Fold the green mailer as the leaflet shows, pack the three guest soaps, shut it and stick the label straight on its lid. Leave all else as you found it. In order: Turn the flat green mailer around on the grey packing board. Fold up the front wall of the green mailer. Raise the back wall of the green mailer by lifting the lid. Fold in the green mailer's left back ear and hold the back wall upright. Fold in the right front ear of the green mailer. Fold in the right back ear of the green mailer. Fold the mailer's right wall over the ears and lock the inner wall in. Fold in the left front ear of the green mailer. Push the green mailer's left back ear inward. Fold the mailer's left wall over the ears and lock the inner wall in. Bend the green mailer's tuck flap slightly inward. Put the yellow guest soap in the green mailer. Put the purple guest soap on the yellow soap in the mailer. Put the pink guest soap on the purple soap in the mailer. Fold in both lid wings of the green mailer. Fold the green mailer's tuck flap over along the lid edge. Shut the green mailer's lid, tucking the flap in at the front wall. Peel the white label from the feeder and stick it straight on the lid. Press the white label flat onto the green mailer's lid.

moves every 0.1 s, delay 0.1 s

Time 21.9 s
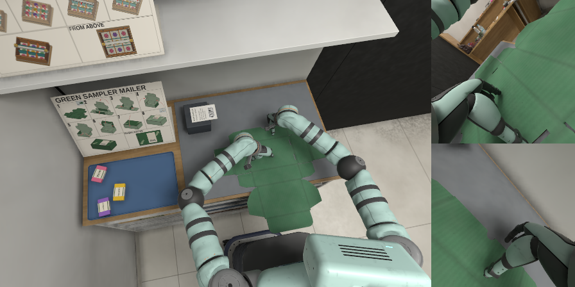C567 R563753378505597475484526595033t514508604i513572595m505537562e617704314 L550755342500600500401500483063t512512603i512410603m505463562e477706288

Rt499501493
Rt499501499i500498499
R499499500t500507500i501492498m500500498 Lt501497501
Rt500501498i500500501m500499500
R500504499500499501500i500503501m500500501 L498509499t501496502i501501501
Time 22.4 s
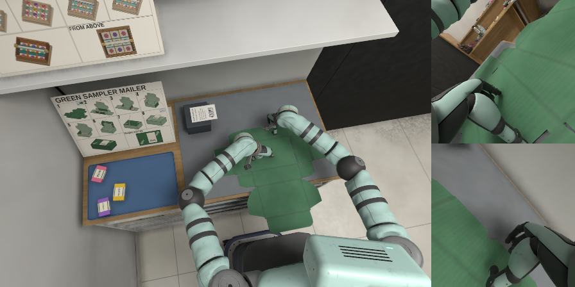C567 R563753378505597475484526595028t513510594i513565590m505537562e617704314 L550755342500600501401500483063t512512603i512411604m505463562e477707288

R500509498m500500501 L499510499
R500508498500500500500 L499511499
R500504497 L499512499t502495502
R501502495 Li502503501
R502501494 Lt502494502
